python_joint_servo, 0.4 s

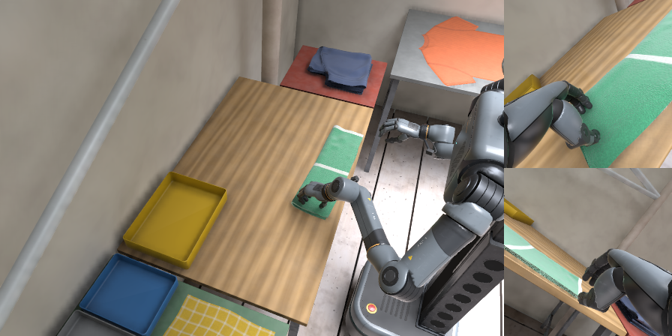R joints -57 11 -3 123 -31 13 40, 343 -319 78, 64 1 -77, 77 2 64, 23, tips 17 27 124, 25 67 124, 6 67 125, -14 67 121. L joints 18 44 -56 112 9 -57 57, 503 86 26, 1 -6 -100, -97 26 -2, 43, tips 17 -17 123, 26 -77 125, 6 -77 124, -15 -77 121. Torso joints 711. Base. Camera 326 991 1234, 29 -59 -75, -90 -43 0
right.servo_j([-0.988, 0.194, -0.059, 2.142, -0.535, 0.219, 0.690])
right.gripper.move(0.023)
right.move_thumb(0.017, 0.027, 0.124)
right.move_index(0.025, 0.067, 0.124)
right.move_middle(0.006, 0.067, 0.125)
right.move_ring(-0.014, 0.067, 0.121)
left.servo_j([0.312, 0.768, -0.981, 1.962, 0.163, -0.988, 0.992])
left.gripper.move(0.043)
left.move_thumb(0.017, -0.017, 0.123)
left.move_index(0.026, -0.077, 0.125)
left.move_middle(0.006, -0.077, 0.124)
left.move_ring(-0.015, -0.077, 0.121)
torso.move(0.711)
base.move(0.000, 0.000, 0.000)

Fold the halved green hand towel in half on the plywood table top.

right.servo_j([-0.987, 0.195, -0.060, 2.142, -0.535, 0.218, 0.690])
right.move_ring(-0.015, 0.067, 0.121)
left.servo_j([0.309, 0.762, -0.984, 1.947, 0.156, -0.975, 0.993])
left.move_index(0.026, -0.077, 0.124)
